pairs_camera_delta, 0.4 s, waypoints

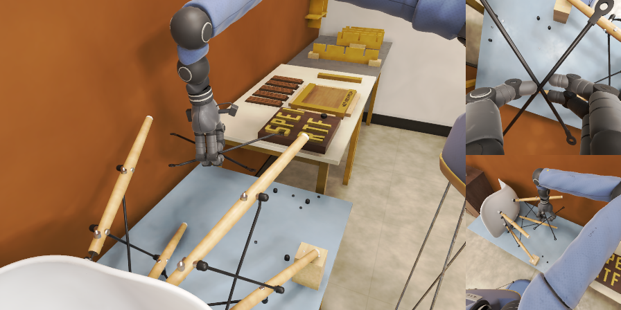R -43 6 1009, 19 80 57, -21 60 -77, 16, tips 0 -21 158, 15 17 159, -15 17 160. Base. Camera 889, 0 -86 -51

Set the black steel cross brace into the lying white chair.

position x=-11 y=-41 z=-78 rotation rx=+1.7 ry=+13.2 rz=-0.9 grip=-14 thumb thumb_x=+0 thumb_y=+10 thumb_z=-5 index index_x=+0 index_y=-7 index_z=-3 middle middle_x=+0 middle_y=-8 middle_z=-3 | base forward=+0 left=+0 turn_left=+0.0
